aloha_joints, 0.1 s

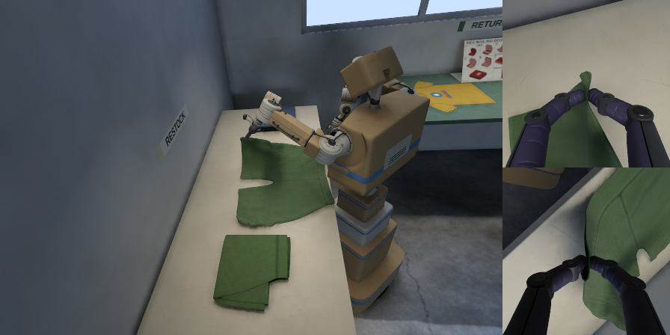R joints 113 9 -105 134 -44 -18 113, 255 32 897, 12 55 -83, -18 83 52, 0, tips 0 -6 147, 0 9 147. L joints 117 18 -120 79 -73 -12 -88, 590 307 945, 52 33 -79, 53 -85 0, 0, tips 0 9 144, 0 -7 144. Torso joints 422. Base. Camera -521 996 1790, 66 -42 -63, -61 -79 -11
[2.038, 0.311, -2.103, 1.383, -1.277, -0.205, -1.542, 0.00, 0.000, 0.009, 0.144, 0.000, -0.007, 0.144, 1.965, 0.150, -1.826, 2.344, -0.774, -0.322, 1.976, 0.00, 0.000, -0.006, 0.147, 0.000, 0.009, 0.147, 0.422, 0.000, 0.000, 0.000]

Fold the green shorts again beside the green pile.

[2.101, 0.364, -2.086, 1.467, -1.325, -0.187, -1.527, 0.00, 0.000, -0.017, 0.128, 0.000, 0.030, 0.117, 2.040, 0.071, -1.788, 2.333, -0.817, -0.266, 2.022, 0.00, 0.000, 0.027, 0.124, 0.000, -0.037, 0.113, 0.422, 0.000, 0.000, 0.000]
